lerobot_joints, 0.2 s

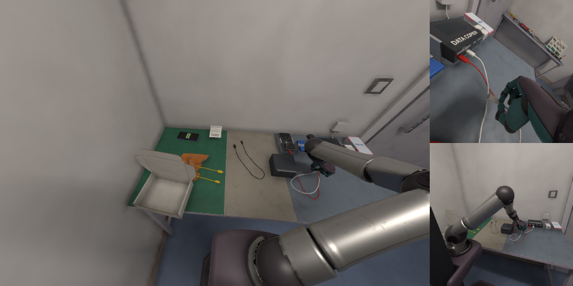R joints 67 55 55 97 87 -69 -60, 485 -344 64, 4 -2 -100, -5 -100 1, 0, tips 17 38 107, 20 51 108, 7 44 68, -10 41 60, -21 40 55. Torso joints 663. Base. Camera 22 159 729, 68 7 -73, 10 -100 0
{"j1.pos": 66.6, "j2.pos": 55.1, "j3.pos": 54.6, "j4.pos": 96.8, "j5.pos": 86.6, "j6.pos": -68.8, "j7.pos": -59.9, "grip.pos": 0, "thumb_x.pos": 17.2, "thumb_y.pos": 38.1, "thumb_z.pos": 106.6, "index_x.pos": 19.9, "index_y.pos": 51.5, "index_z.pos": 108.5, "middle_x.pos": 6.6, "middle_y.pos": 43.7, "middle_z.pos": 68.0, "ring_x.pos": -9.6, "ring_y.pos": 41.5, "ring_z.pos": 60.4, "little_x.pos": -21.2, "little_y.pos": 39.9, "little_z.pos": 54.7, "t1.pos": 663.0, "forward.pos": 0.0, "left.pos": 0.0, "turn_left.pos": 0.0}

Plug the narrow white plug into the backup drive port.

{"j1.pos": 66.3, "j2.pos": 55.9, "j3.pos": 54.0, "j4.pos": 96.7, "j5.pos": 84.7, "j6.pos": -67.3, "j7.pos": -60.1, "grip.pos": 0, "thumb_x.pos": 19.2, "thumb_y.pos": 52.9, "thumb_z.pos": 97.5, "index_x.pos": 22.0, "index_y.pos": 37.4, "index_z.pos": 98.4, "middle_x.pos": 6.6, "middle_y.pos": 43.7, "middle_z.pos": 67.9, "ring_x.pos": -9.7, "ring_y.pos": 41.3, "ring_z.pos": 60.6, "little_x.pos": -21.0, "little_y.pos": 39.9, "little_z.pos": 54.6, "t1.pos": 663.1, "forward.pos": 0.1, "left.pos": 0.0, "turn_left.pos": 0.0}
